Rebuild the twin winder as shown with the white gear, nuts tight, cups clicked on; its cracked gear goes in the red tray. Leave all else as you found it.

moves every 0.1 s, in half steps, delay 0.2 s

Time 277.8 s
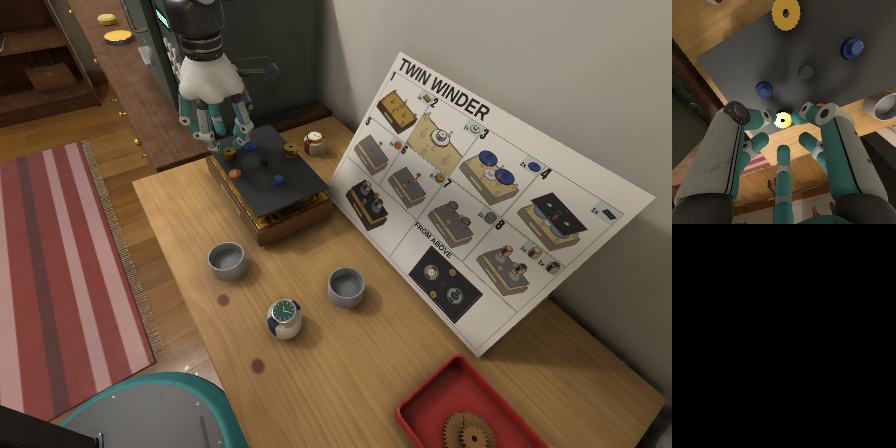C549 R454595382500600500430500429040t500472646i527491646m516522647r483522646l474491646e430449330

R499526499
R499518499
R499512496t500501500i499501500m499498500r501499500l501501500
R499508496t500504500i496502500m497496500r503497500l504502500
Rm497496500
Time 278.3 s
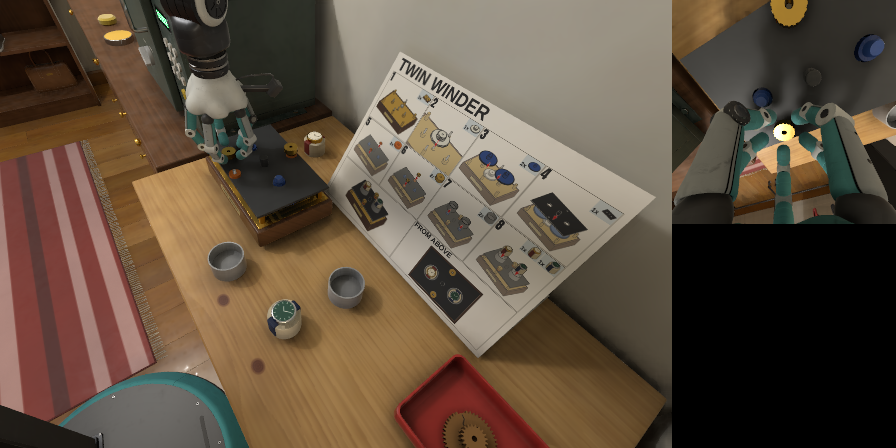C549 R454603382499600500430500429040t500472646i527491646m516522647r483522646l474491646e431453333

Rt500504500i495501500m497496500r503496500l504501500
Rt500504500i495501500m497496500r503496500l504501500
Rt500504500i495501500m497496500r503496500l504501500
Rt500504500i495502500m496495499r503496500l504501500
Rt500504500i495502500m496495499r503496500l504501500
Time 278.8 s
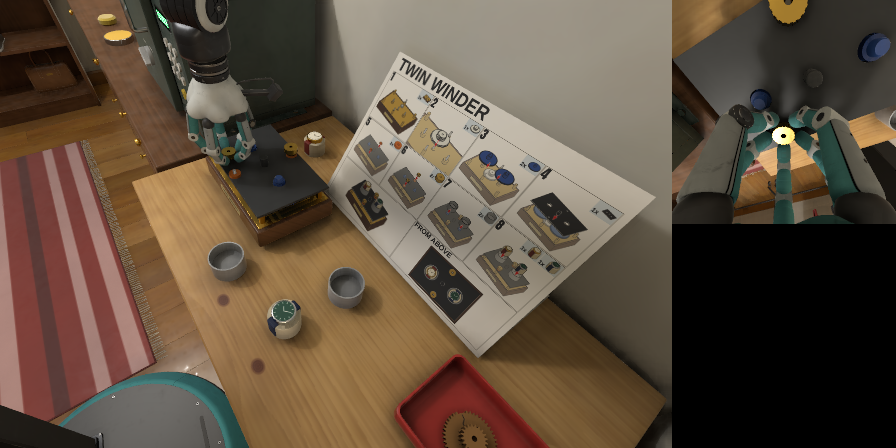C549 R454604382500600500430500429027t500478646i521493647m512517647r487518647l479493646e431454333

Rt500504500i499500500m498497500r501500500l505501500
Rt500501499i496501498m498497498r502497498l503501498
Rt500504497i492503495m495493495r505493495l507502496
Rt500506496i488504494m493490493r507490494l510503494
Rt500505497i491503495m495493495r506493495l508503495
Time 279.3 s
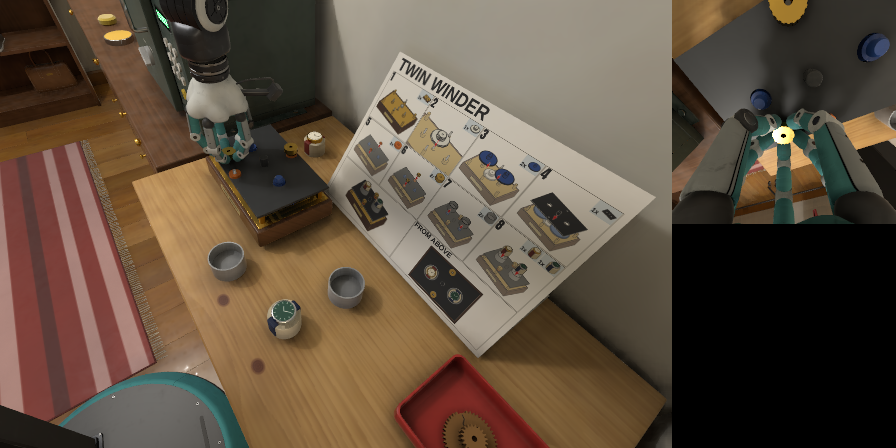C549 R454604382500600500430500429020t500481646i518494647m510513647r489515646l482494646e431454333

R499488499t500505498r506494496l508503496
R499472499m495494496
R503462489
R510466469
R517480453
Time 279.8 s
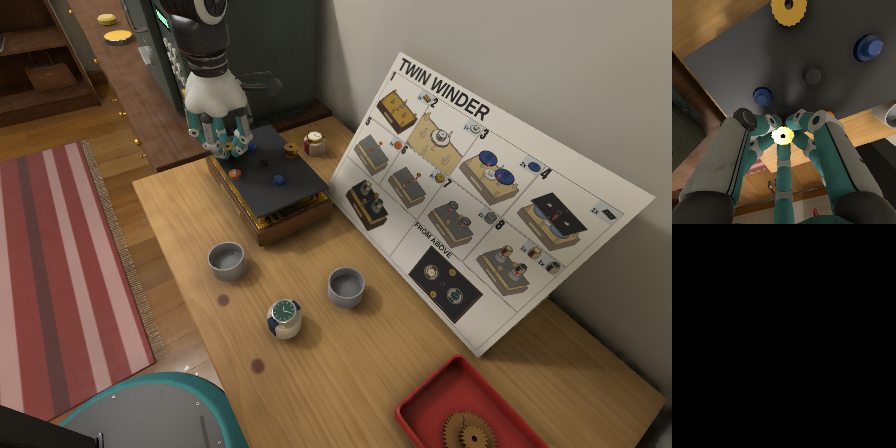C549 R454599382500600500430500429020t500481646i517494646m510513646r489515646l482494646e431450331

R520492442
R519502446
R512512465
R505514485
R500506494
